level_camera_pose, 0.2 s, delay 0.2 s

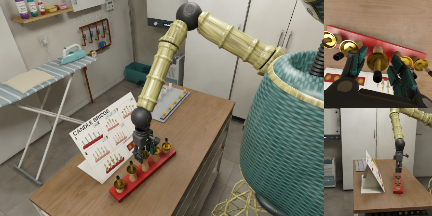R -93 807 712, 0 100 1, -69 0 -72, 62. Base. Camera 947, -1 60 80, 100 1 0
R477702428500600501431500428062 B500500500

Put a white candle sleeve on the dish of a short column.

R477696428500600501431500428062
